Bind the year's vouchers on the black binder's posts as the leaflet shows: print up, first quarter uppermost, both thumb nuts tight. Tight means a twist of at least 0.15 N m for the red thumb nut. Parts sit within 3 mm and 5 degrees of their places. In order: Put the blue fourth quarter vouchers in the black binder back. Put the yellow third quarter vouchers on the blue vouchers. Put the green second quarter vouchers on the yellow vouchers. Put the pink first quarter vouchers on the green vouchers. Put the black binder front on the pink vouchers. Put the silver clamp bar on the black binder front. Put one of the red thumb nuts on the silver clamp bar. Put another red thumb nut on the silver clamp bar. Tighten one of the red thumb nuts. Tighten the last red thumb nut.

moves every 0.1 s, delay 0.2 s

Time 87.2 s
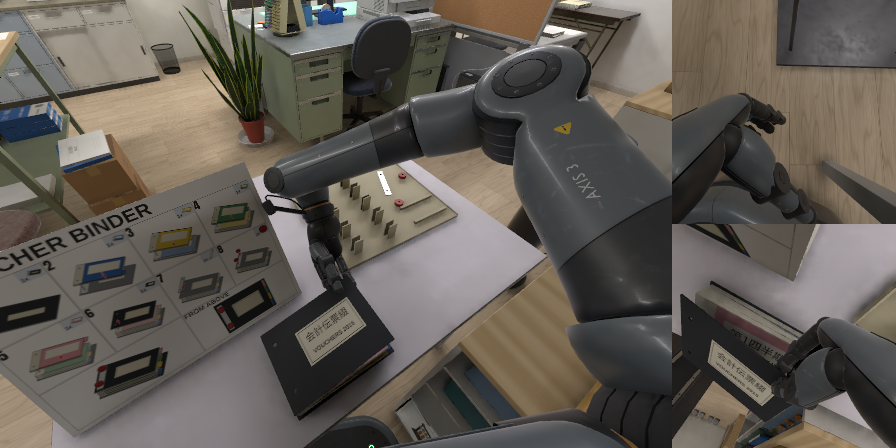C548 R500613311537511408499599512000t517540623i524555624m506552625r487549620e550533319 L426737186500571570545437563096t517513622i529394623m506393625r482393621e437601170 E492548

R501502498
R501504499
R500505500
R500506500e496501500
R500506500
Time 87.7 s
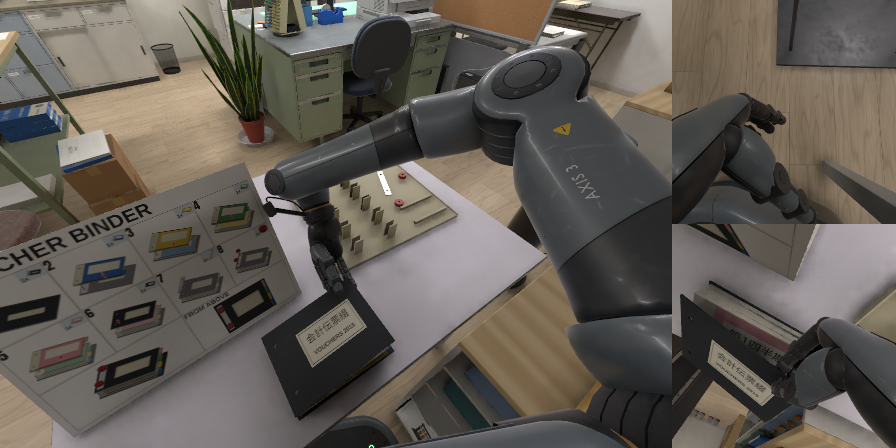C548 R501614311537511408499599512000t517540623i524555624m506552625r487549620e550534319 L426737186500571570545437563096t517513622i529394623m506393625r482393621e437601170 E492548

R500504500
hold
R500500499
hold
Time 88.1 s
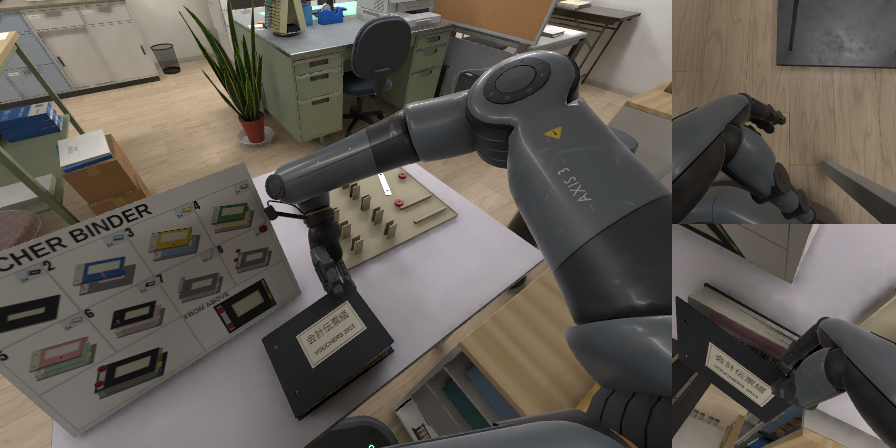C548 R501616311537511408499599512000t517540623i524554624m506552625r487550620e549534319 L426737186500571570545437563096t517513622i529394623m506393625r482393621e437601170 E492548

R500499499
R500495499
R500491499
R500489500
R500490501
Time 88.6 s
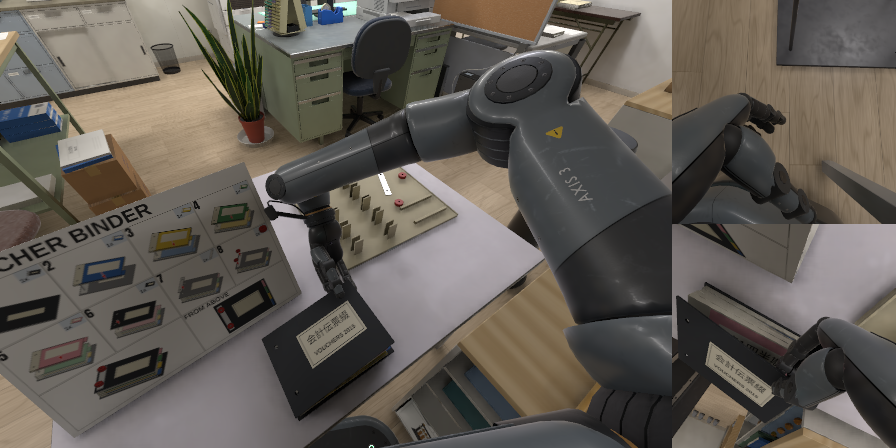C548 R501616311537511408499599512000t517540623i524554624m506552625r487550620e549534319 L425737186500571570545437563096t517513622i529394623m506393625r482393621e437601170 E492548

R500494500
R500498500499500499500
hold
hold
